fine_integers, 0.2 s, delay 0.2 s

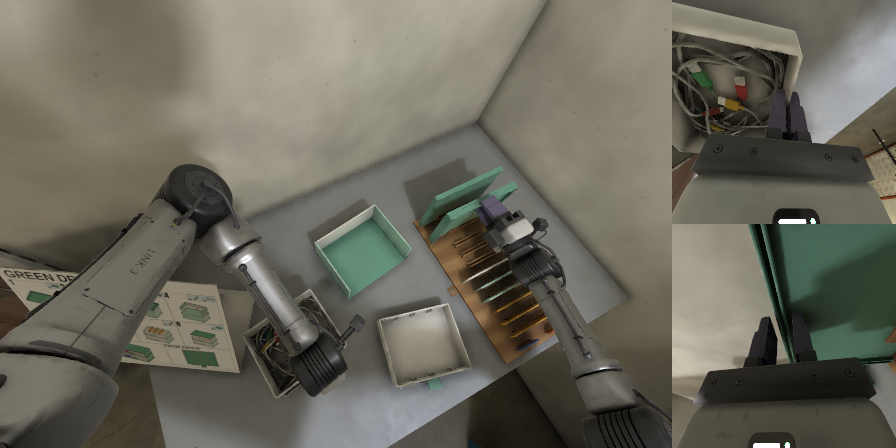R 649 -225 163, 72 69 0, 0 0 -100, 22. L 207 43 97, 0 -1 -100, -61 -79 0, 3. Base. Head 17 66. Camera 217 18 815, 39 12 -91, 30 -95 0
64853,-22503,16288,-14759,6325,-6337,2219,20688,4341,9742,29681,-10181,74,259,0,0,0,3016,11489

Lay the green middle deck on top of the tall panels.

64852,-22493,16284,-14758,6332,-6336,19,20711,4373,9810,29733,-10197,71,36,12,9,7,3017,11485
